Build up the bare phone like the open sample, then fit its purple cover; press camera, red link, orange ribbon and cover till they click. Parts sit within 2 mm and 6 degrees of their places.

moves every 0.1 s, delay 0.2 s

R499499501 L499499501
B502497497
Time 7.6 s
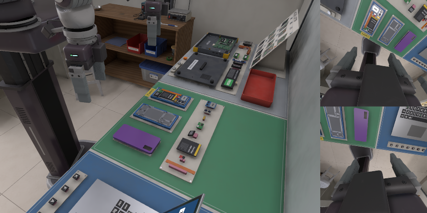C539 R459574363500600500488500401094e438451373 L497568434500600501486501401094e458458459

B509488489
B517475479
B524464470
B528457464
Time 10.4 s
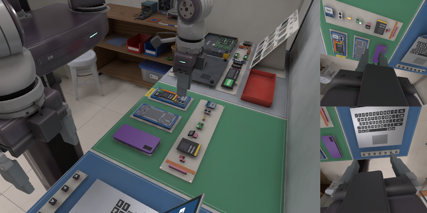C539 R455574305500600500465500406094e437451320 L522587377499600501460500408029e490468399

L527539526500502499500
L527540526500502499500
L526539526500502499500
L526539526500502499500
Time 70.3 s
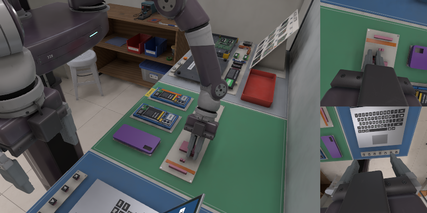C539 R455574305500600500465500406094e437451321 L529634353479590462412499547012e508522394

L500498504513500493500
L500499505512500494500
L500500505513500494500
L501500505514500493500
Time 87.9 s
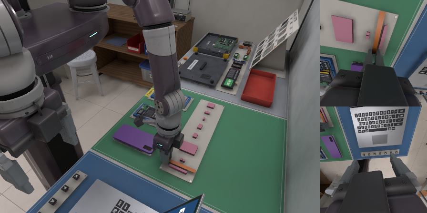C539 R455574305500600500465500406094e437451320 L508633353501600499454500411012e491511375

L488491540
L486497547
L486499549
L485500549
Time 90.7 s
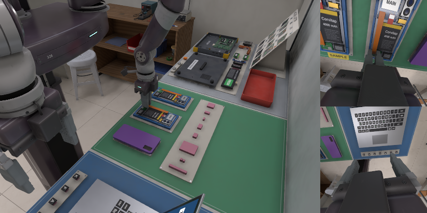C539 R455574305500600500465500406094e437451320 L489633417500600499454499411012e511509409

hold
hold
L500499501500500500504
hold
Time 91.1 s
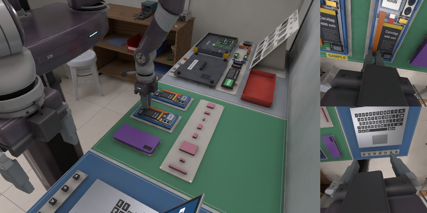C539 R455574305500600500465500406094e437451320 L489634417500600499454499411012e511510409

hold
hold
L499498500
L499495500
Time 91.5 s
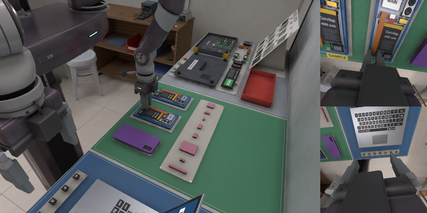C539 R455574305500600500465500406094e437451320 L489633417500600499454499411016e511510409

L499494501
hold
hold
hold
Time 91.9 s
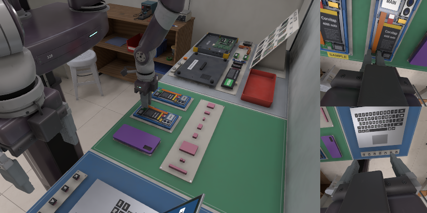C539 R455574305500600500465500406094e437451320 L489632417500600499454499411016e511508409

hold
L499499500
hold
L500500500
L500500500
hold
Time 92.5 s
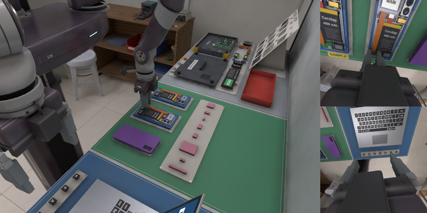C539 R455574305500600500465500406094e437451320 L489632417500600499454499411016e511508409

hold
L506499497500500500484
L513499493
L517499491
L518499491
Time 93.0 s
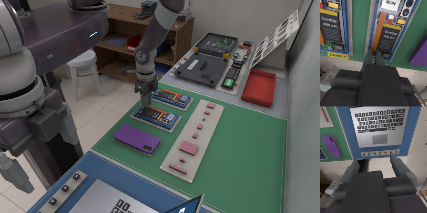C539 R455574305500600500465500406094e437451320 L490632417500600499454499411000e511508409

L516499492
L514499493
L508502496
L503505499
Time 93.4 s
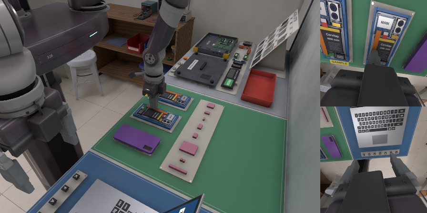C539 R455574305500600500465500406094e437451320 L498632412500600500454500411000e511505407

L500506500
L499505501
L499504501
L499503501
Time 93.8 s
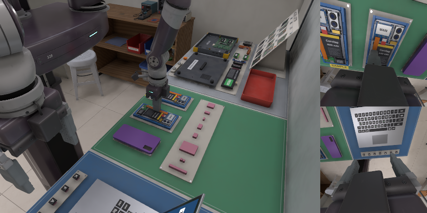C539 R455574305500600500465500406094e437451320 L500633411500600500454500411000e511506407

L499498501
L499493501
L499493501
L498496501
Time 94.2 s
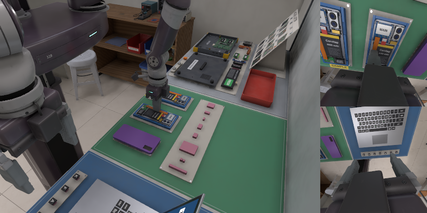C539 R455574305500600500465500406094e437451320 L500633411500600500454500411000e511506407

hold
hold
L497493493500500500540
L492488484500500500540
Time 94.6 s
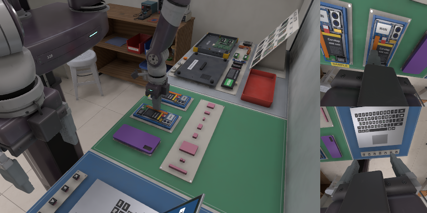C539 R455574305500600500465500406094e437451320 L500632411500600500454500411000e511505407

L485491471500500500540
L481496459500500500540
L479498453500500500537
L478499451
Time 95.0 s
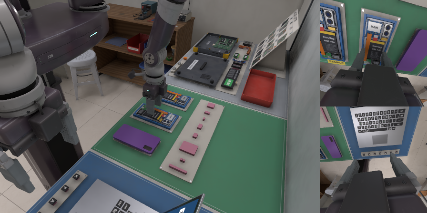C539 R455574305500600500465500406094e437451320 L496628404500600500454500411049e506501399

L478500453
L479501456
L484504467
L490507480
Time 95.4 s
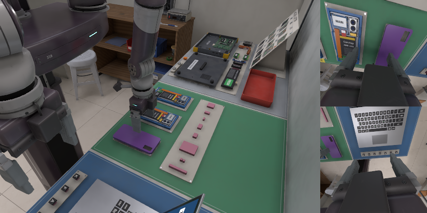C539 R455574305500600500465500406094e437451320 L486628381500600501454501411086e486500376

L496506491
L499502498
hold
L500499501499500500500
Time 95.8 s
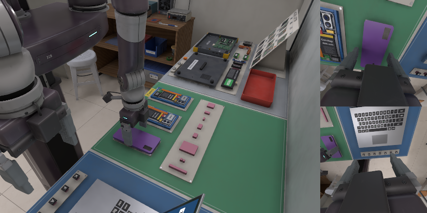C539 R455574305500600500465500406094e437451320 L482631373500600501454501411086e482502373

hold
hold
hold
hold
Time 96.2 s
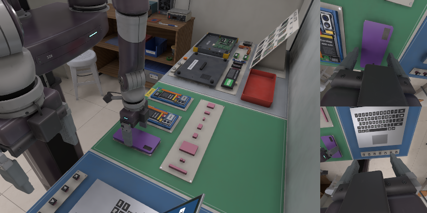C539 R455574305500600500465500406094e437451320 L482631373500600500454500411086e482502373

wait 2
L499504501500501500500
L500509502
L500510502
L500509501
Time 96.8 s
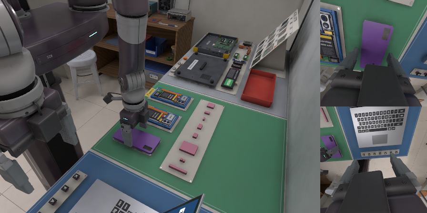C539 R455574305500600500465500406094e437451320 L482632373500600500454500411086e483503373

hold
L499501501
hold
hold
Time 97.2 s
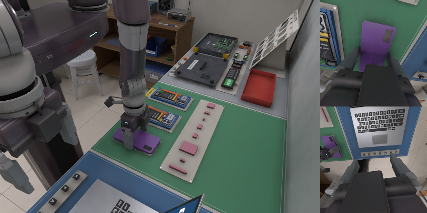C539 R455574305500600500465500406094e437451320 L482635373500600500454500411086e483507373

L500499501500500500486
hold
hold
hold
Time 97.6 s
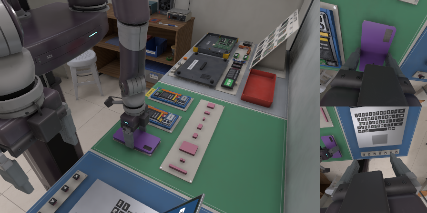C539 R455574305500600500465500406094e437451320 L482635373500600500454500411074e483507373

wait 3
L500495501
L500490502
L502485507
L506482515
L513487528
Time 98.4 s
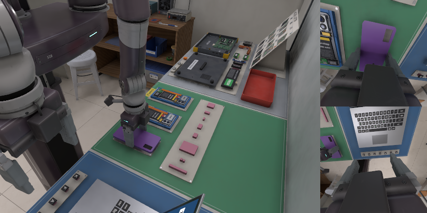C539 R455574305500600500465500406094e437451320 L483632373500600500454500411074e484503374

L518495538
L521499543
L521500544500500500500
L520501542
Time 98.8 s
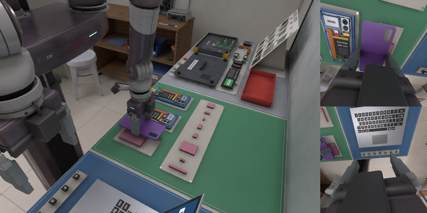C539 R455574305500600500465500406094e437451320 L488628384500600499453499411074e491500381

L518503539
L512507527
L507511515
L503508507
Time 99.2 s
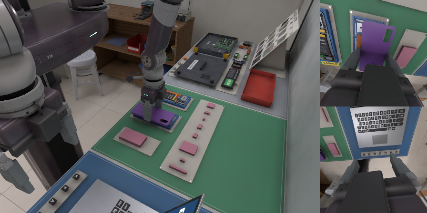C539 R455574305500600500465500406094e437451320 L497629401499600499453498412074e505501398

L500502502
hold
hold
hold
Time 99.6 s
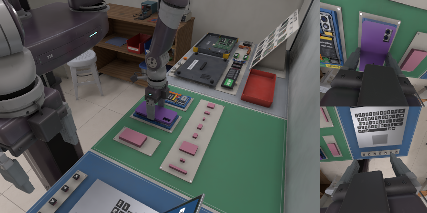C539 R455574305500600500465500406094e437451320 L499632405499600499453499411074e507504402

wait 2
L499500501
L499502501
L499504500
L499504500
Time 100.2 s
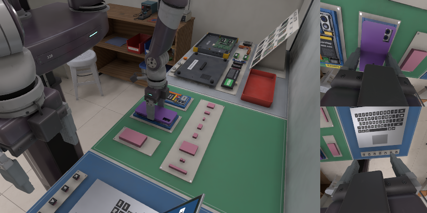C539 R455574305500600500465500406094e437451320 L499632405500600499453499411074e507505402

L499503501
L499501501
hold
hold
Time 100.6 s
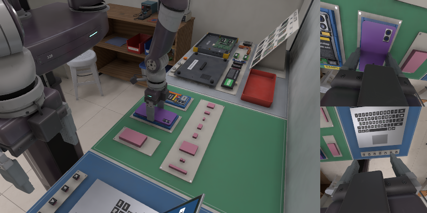C539 R455574305500600500465500406094e437451320 L499634405500600499453499411074e508506401

L500499501500500500504
hold
hold
L499500500
hold
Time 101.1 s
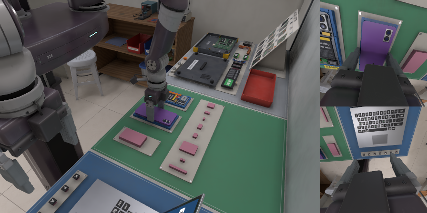C539 R455574305500600500465500406094e437451320 L499634405500600500453499411078e508506401

hold
L499498501
Re500500501 L499494501e503495499
L499491501
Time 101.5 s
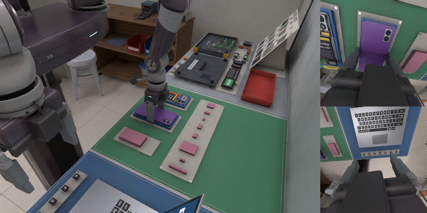C539 R455574305500600500465500406094e437451320 L499634405500600500454499411078e507507401

L499494501
hold
hold
L500499500500500500460
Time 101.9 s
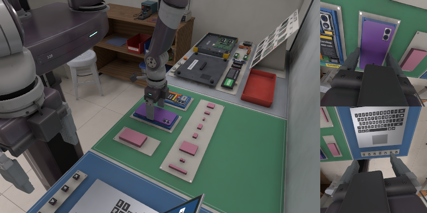C539 R455574305500600500465500406094e437451321 L499632405500600499453499411078e508504401

L500499500500500500460
L500499500500500500460
L500499501500500500462
hold
hold
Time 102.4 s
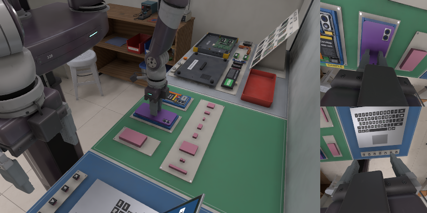C539 R455574305500600500465500406094e437451321 L499631405499600500453499411024e508504401

L499502500
L499504500
L499505501
L500505501
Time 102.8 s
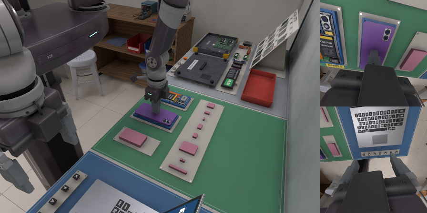C539 R455574305500600500465500406094e437451321 L499632405499600500453499411000e508505401

L500506501
L500508501
hold
L500507501
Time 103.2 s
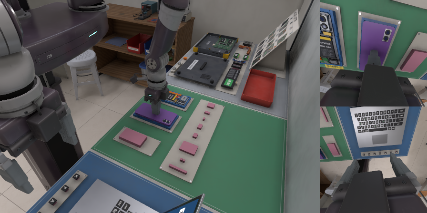C539 R455574305500600500465500406094e437451320 L499633405500600500453500411000e508506401

L500500501
L499493501
L499492501
hold
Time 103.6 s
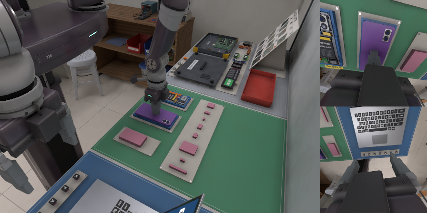C539 R455574305500600500465500406094e437451320 L499633405499600500453499411000e508506401

hold
hold
L500488501500500500540
L500476501500500500540
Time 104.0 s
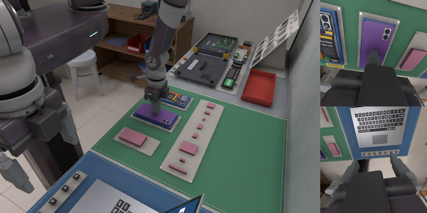C539 R455574305500600500465500406094e437451321 L499631405499600500453499411000e508504401

L499466501500500500540
L498460501500500500540
L498460501500500500539
L498463501
